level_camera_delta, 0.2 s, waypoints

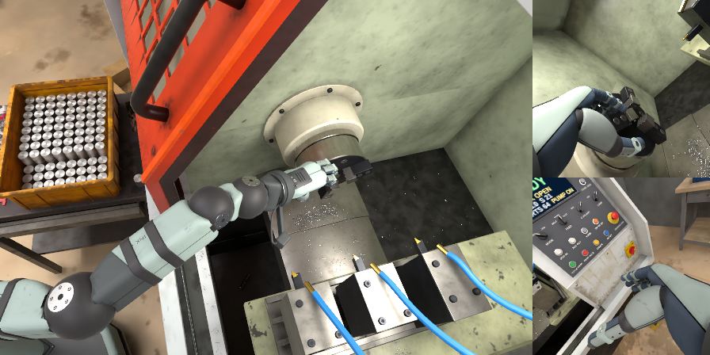R -354 462 -286, 59 43 69, 60 34 -72, 81, tips 13 -10 103, 18 89 104, 3 90 105, -11 90 102. L 154 636 317, 37 89 26, -78 45 -44, 50, tips 13 -11 104, 18 -68 105, 4 -78 106, -10 -78 102. Camera 1689, 7 88 47, 100 -8 0

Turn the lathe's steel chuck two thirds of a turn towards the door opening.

R498500500500500500500 L480530500498498503484t499499500m499517498r500517499
